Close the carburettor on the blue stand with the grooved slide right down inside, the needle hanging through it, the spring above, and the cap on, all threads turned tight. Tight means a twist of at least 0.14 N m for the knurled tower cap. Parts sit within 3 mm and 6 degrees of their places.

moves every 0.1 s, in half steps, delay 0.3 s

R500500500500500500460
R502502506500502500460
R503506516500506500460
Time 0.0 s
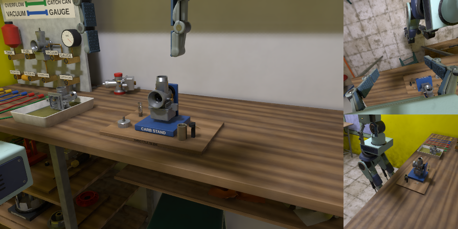C520 R486513347501600500409501541138e401427329

R511512537500514500460
R518520557500522500460
R524528576500528500460
R526532586500532500460
R528536592500536500500
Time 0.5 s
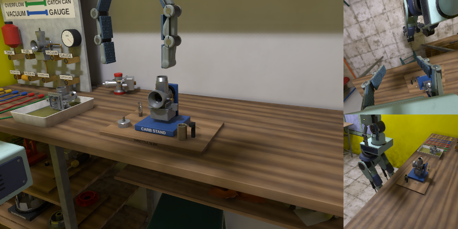C520 R488515353501600500412501548095e403426332

R528538594500536500500
R528538592500536500500
R527540590501536497500
R527542590501536497500
R526544588502534499500
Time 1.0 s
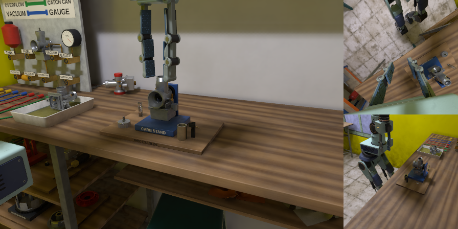C520 R495524377500600499432500573048e415426349

R525550584502534499500
R524556583502536499500
R520558571502534499500
R518560559501530497500
R514550542501524497500
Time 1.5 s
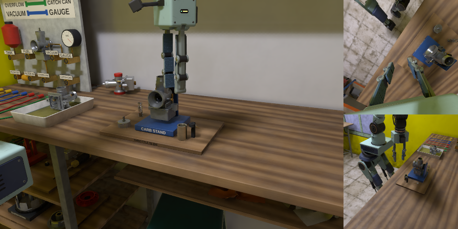C520 R502537401500600499460500591048e426432370

R508534523502516499500
R503518508502508499500
hold
R500500500
hold
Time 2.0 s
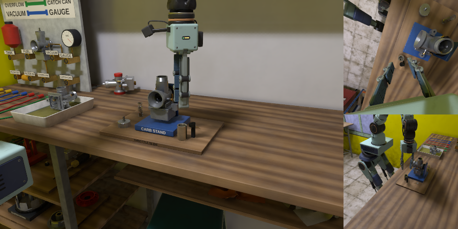C520 R506550413500600500481500598048e433440384

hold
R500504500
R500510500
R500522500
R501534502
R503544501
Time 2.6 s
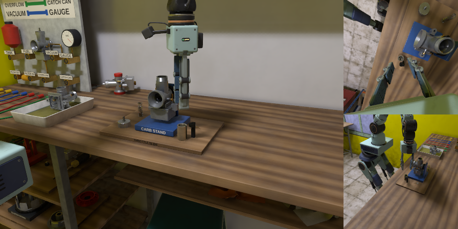C520 R506551413500600500481500598048e433440384

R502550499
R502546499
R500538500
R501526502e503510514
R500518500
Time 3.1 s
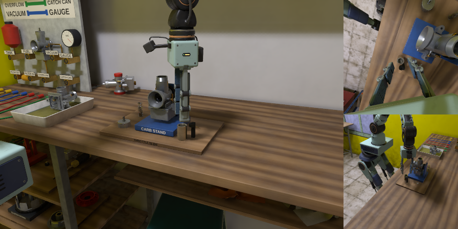C520 R507560413500600500481500598048e437443387

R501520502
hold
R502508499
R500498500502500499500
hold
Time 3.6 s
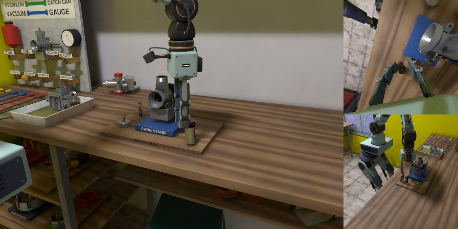C520 R506566413500600499481501598045e438446390

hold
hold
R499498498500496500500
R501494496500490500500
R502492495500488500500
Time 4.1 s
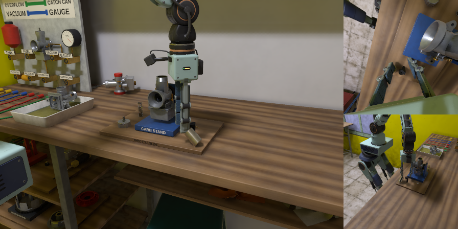C520 R507567413500600500481500598048e438446390

R502494495500490500500
R502496495500492500500
R502496495500492500500
R502496495500492500500
R504496492500488500500
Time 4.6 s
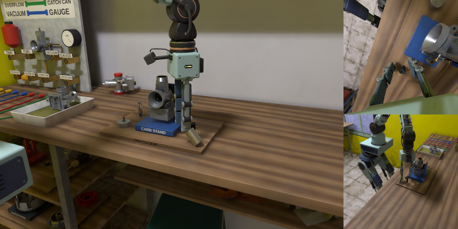C520 R507566412500600500474500597048e438445389

R504496492500486500500
R504498492500486500500
R504498492500488500500
R504498492500488500500
R504498492500486500500
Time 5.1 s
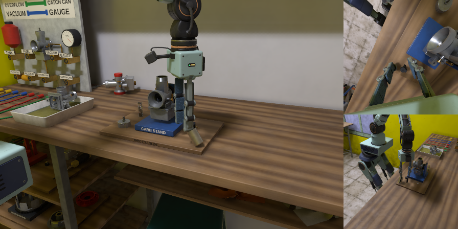C520 R508565410501600500465500594048e439444387

R504498492500486500500
R502498495500492500500
hold
R500500500
hold
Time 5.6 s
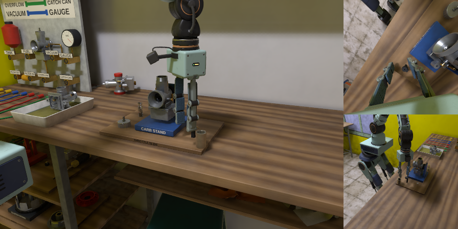C520 R509564408501600500454500589048e440444385

hold
R500496500
R502492499500500500493
R508486493
R518480485
R530480477
R537488472
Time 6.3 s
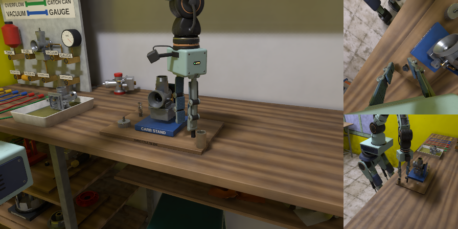C520 R509563408501600500452500588047e440443384

R533496474
R525500481
R511500490
hold
hold
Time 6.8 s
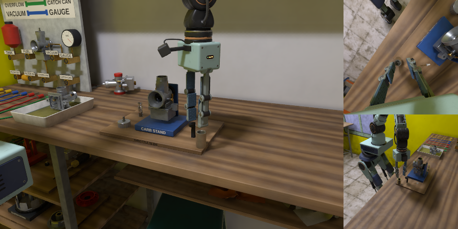C520 R517559402500600500452500588041e443444382

R503500501
R503504501
R500510500
R500520500
R502526499
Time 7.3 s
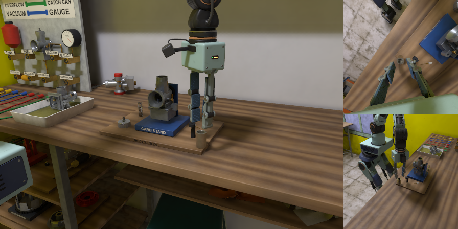C520 R518559401501600500452500588041e444444382

R502528499
R500524500
R500516500
R500510500
hold
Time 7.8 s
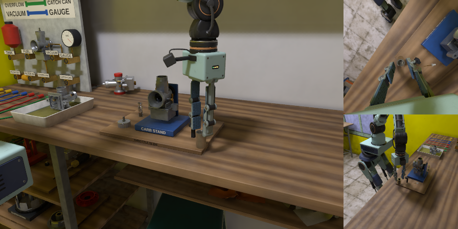C520 R519565401500600500452500588041e447446383

hold
R500500500500500500477
hold
hold
hold
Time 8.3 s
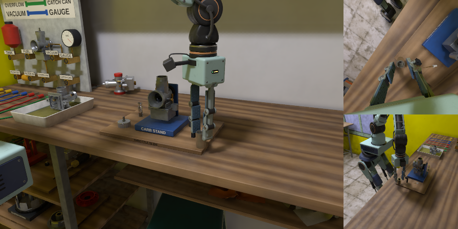C520 R519567401501600500452500588041e447447384

hold
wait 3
R500492500
R500480500
R499458503500504500500
R496436506500508500500
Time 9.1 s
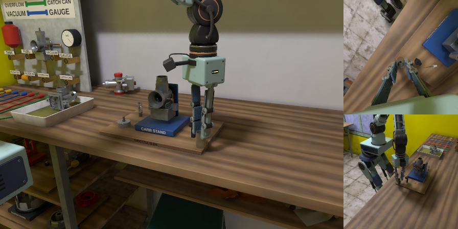C520 R519567401500600500452500588025e447447384

R488416515500512500500
R481406524500516500500
R473406537498518501500
R467410545498518501500
R458424557501518502500
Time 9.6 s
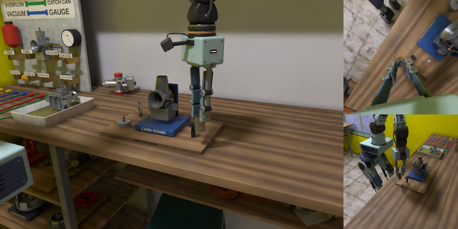C520 R517554402501600501457500590025e442442381

R451434566501518502500
R445446574500518500500
R444458577500516500500
R446472576501516502500
R452486570501516502500e477506525
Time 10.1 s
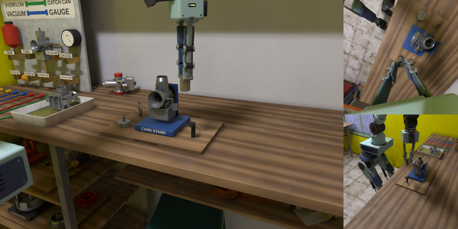C520 R507531416501600501473500596025e430437379

R463498551500512500500
R477504531500506500500
R491504511
hold
R500500500
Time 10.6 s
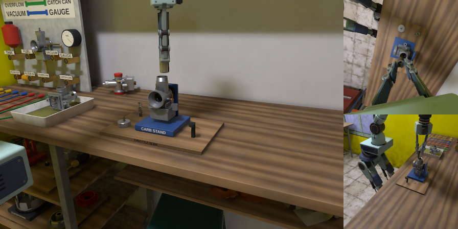C520 R494524435501600500487500599025e423437384

hold
hold
R499504503
R499508503
R499510503502500499500
R500510500
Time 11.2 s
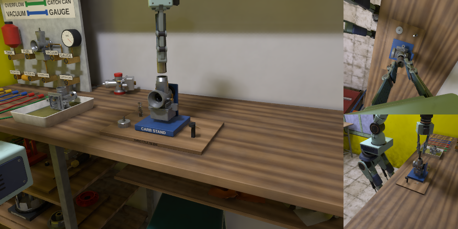C520 R493525436501600500488500599025e423437384

R500508500
R500510500
R500510500
R502510499
R502510499
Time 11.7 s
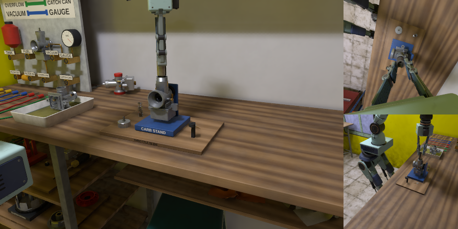C520 R493527437501600501488499599025e423437384

R500510500
R498510501
R500510500
R500510500
R500510500
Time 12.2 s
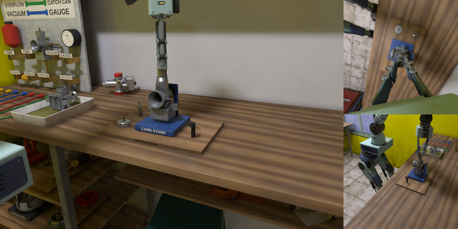C520 R493530437501600501488499599025e424438385

R500510500
R500510500
R500510500
R500510500500500500513
R500506500
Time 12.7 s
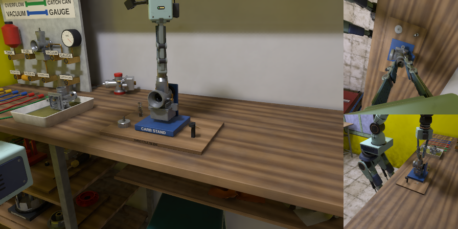C520 R493533437501600501488499599025e424438386

hold
hold
hold
hold
R500496500500496500500
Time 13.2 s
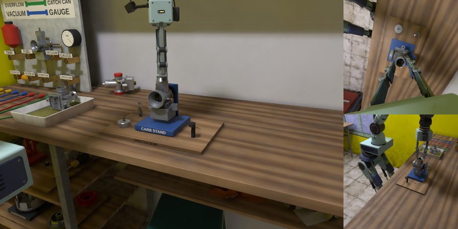C520 R493535437501600501488499599039e424438386

R502490499500490500478
R511482501500478500500
R519480500500464500500
R525482500498450501500
R530484502498440501500
R535486503500436500500
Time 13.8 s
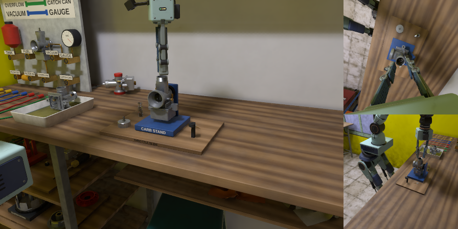C520 R494533437501600501480499598030e425438386

R538488500500436500500
R538492500500436500500
R539494501500434500500
R539496501500434500500
R539500501500434500500
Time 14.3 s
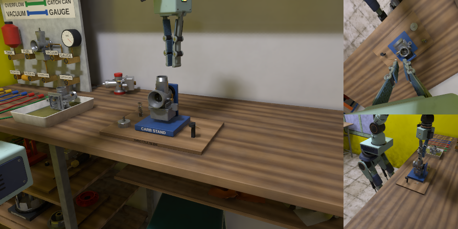C520 R502528437500600500432500573017e432441386

R535506503500434500500
R533510503502434499500
R530518502502434499500
R525526500500438500500
R515540501500450500500
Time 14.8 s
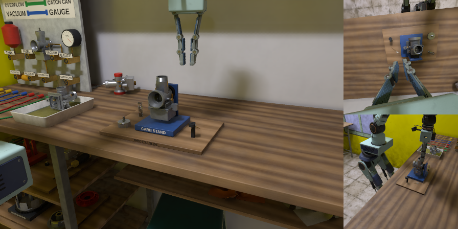C520 R512528437500600500402500520017e441445387

R509552501499462498500
R504562499499476498500
R502572499
R501576502502498499500
R499576503e508518518
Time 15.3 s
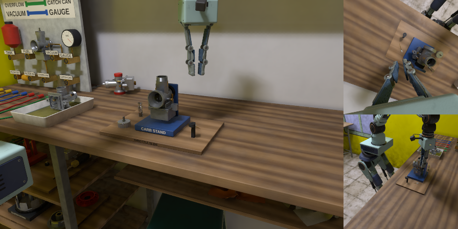C520 R518537437500600500405500469017e448449387

R500570500500500500500
R500562500
R500546500
R500526500
R500510500
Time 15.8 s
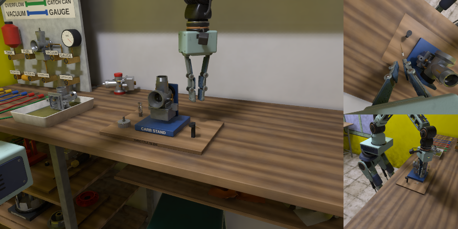C520 R518557437500600500406500465017e451454391

hold
R500500500
hold
hold
R502504495
R504508488
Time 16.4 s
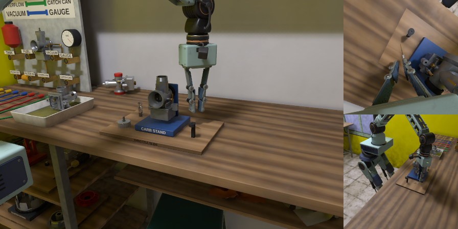C520 R518564437500600500406500465017e452456392

R507514478
R510520473
R509528471
R507532477
R504528488
R502524495
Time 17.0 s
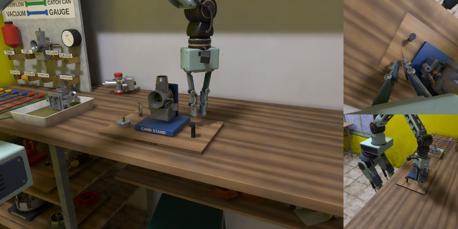C520 R519566434500600500406500465017e454456391

R502516499
R500508500
R500502500500502500500
R502502499500508500500
R504502499500514500500
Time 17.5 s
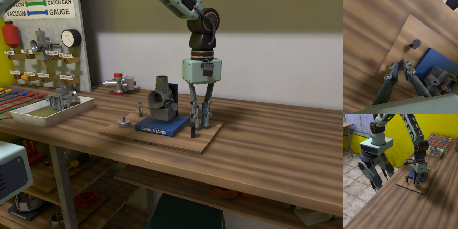C520 R521574430500600500406500465017e456458391

R506502500500520500500
R506502500500526500500
R508502499500530500500
R506502498500528500500
R506502498500524500500
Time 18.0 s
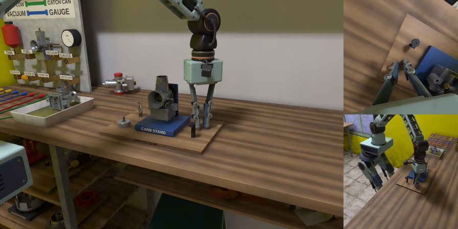C520 R522574430500600500403500474017e456459391

R504502499500518500500
R504502499500510500500
R502500499
R503496501
R501490502
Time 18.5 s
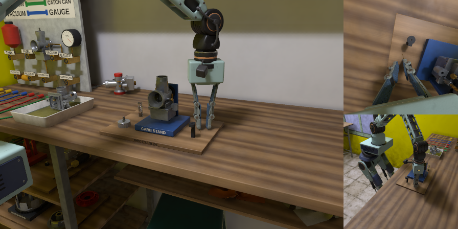C520 R523574429500600501400500497017e456460392

R499482503
R495478510
R492478520
R487482530
R485486531
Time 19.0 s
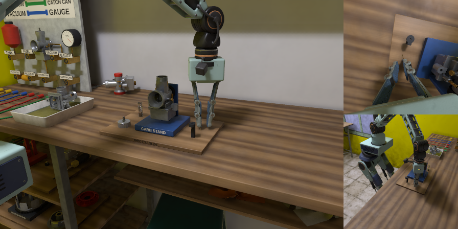C520 R523572430500600501400500499017e456459392

R490492525
R495496517
R496498508500500500500
hold
R500500500
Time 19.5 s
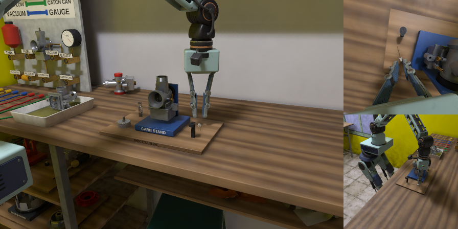C520 R520567436500600501400500499017e453459394

hold
hold
hold
R500506500
R500512500
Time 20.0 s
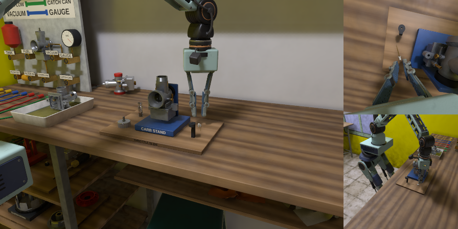C520 R520567437500600501400500499017e453459394

R500520500
R502526499
R502530499
R502526499500502500500
R500516500
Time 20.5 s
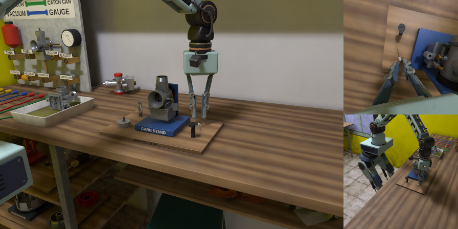C520 R520569437500600501400500499017e454460395

R500508500
R500504500
hold
R500502500500500500490
hold
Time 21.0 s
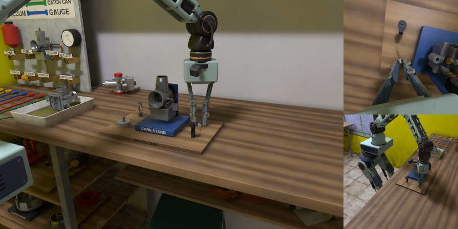C520 R520575437500600501400500500017e455462396

hold
hold
hold
hold
R499496498510500499500
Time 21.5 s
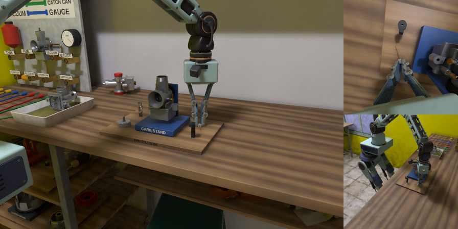C520 R520576437500600501400500500006e455462396

R499496498519500500500
R501494496528498501500
R501496496530498500500
R501496496530500500500e515476450
R499498496528500501500
R499496498526500502500
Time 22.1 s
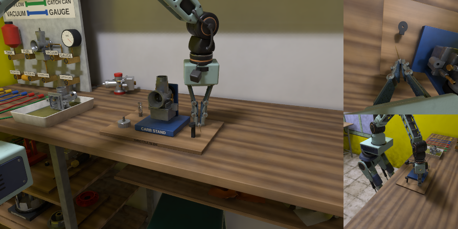C520 R520575437500599516400500499006e456458390

R499492496526500502500
R499488496526500502500
R499488496523500500500
R502486499517498500500
R500480500513496500500
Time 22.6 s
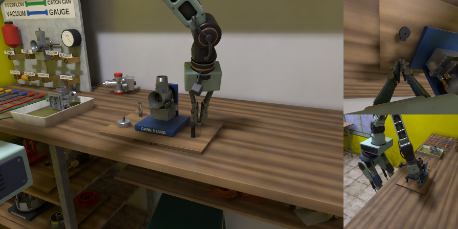C520 R520573436500592540400500499006e461453376

R498460501518492502500
R496438499529486505500
R492420501542480506500
R488406502553476507500
R481400500558474509500
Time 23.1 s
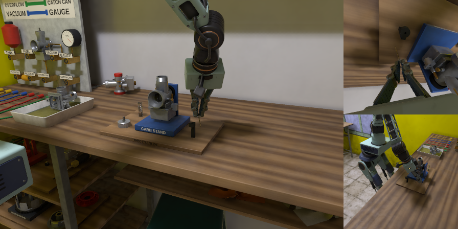C520 R520566435497583555400500495006e463450364

R474400498560474513500
R465402497559474518500
R456408496558474520500
R443420494557474523500
R433434491555472523500
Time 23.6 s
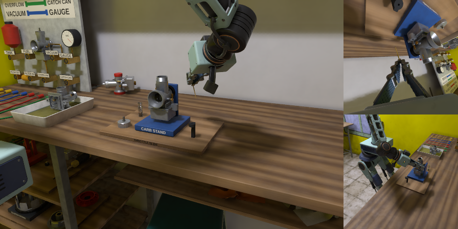C520 R515540435476547585404500473006e469452344

R433458491549474525500
R440484491542478524500
R456502494530484519500
R473510497519490512500
hold
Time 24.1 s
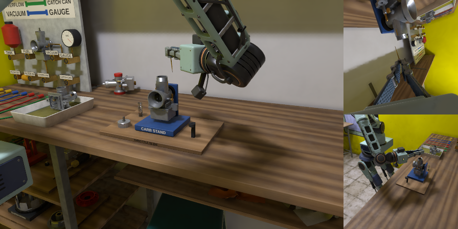C520 R499523433452496588412500452006e478465333

R497504499503496501500
R498502501500498500500
hold
hold
R500504500
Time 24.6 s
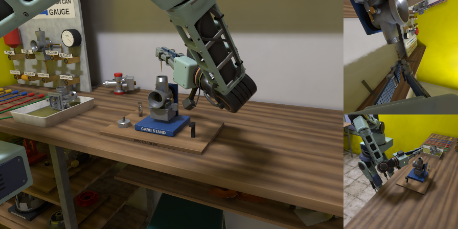C520 R495524433447482583416501446006e484475332

R502508499
R503516501498500501500
R503522501
R502530499
R502534499
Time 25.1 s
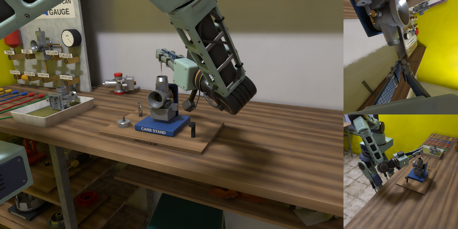C520 R495525433447482583416500446006e485476332

R500534500
R498532501
R500526500
R500520500
R500512500
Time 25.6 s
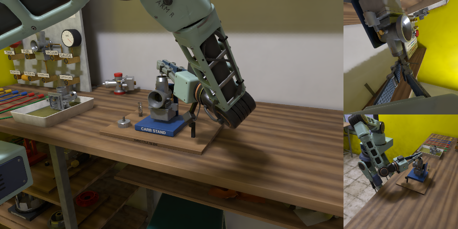C520 R495534433447483583416500446006e487481333

R500506500500500500512
hold
hold
hold
hold
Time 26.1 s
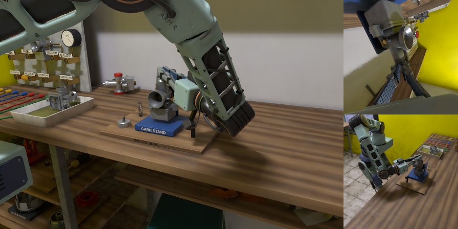C520 R495538433447483583416500446010e489485333

hold
R500494500497500499500
R499486503492500494518
R493474509480500486500
R483470519468500480500
R473480531457500473500
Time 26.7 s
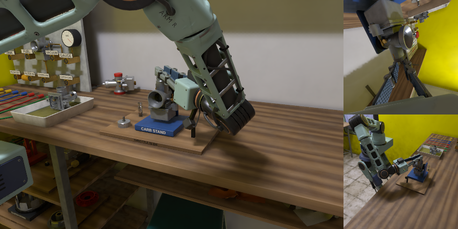C520 R495537433447484583416500446018e488484333

R464496542448498465500
R461514545443498465500
R461526545443500463500
R462536543443500463500
R465540540443500463500
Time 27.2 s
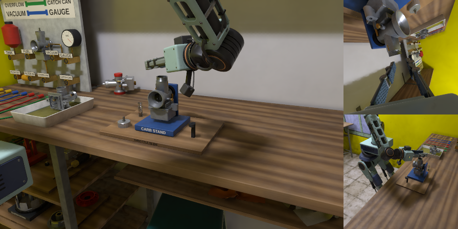C520 R489532439448522582416500446036e474458341

R467546539443500463500
R468546536443500463500
R471550533443500463500
R477550531445500462500
R481552526448500465500
